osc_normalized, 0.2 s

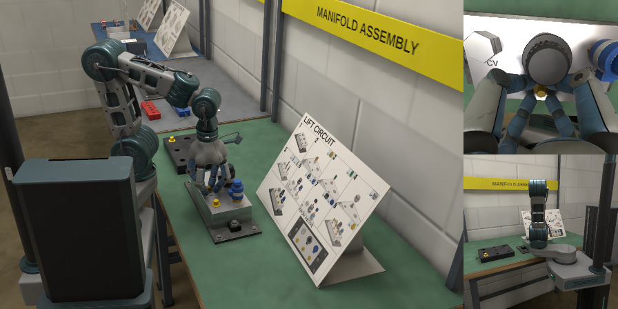R 162 -266 984, 0 0 -100, -91 42 0, 26, tips 0 -23 157, 22 0 158, 0 23 158, -23 0 158. Base. Camera -922 -248 1701, 87 -7 -49, -7 -100 1

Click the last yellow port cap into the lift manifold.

[0.004, 0.005, 0.156, 0.000, 0.000, 0.000, 0.67, 0.000, 0.000, 0.000, 0.000, 0.000, 0.000, 0.000, 0.000, 0.000, 0.000, 0.000, 0.000, 0.000, 0.000, 0.000]
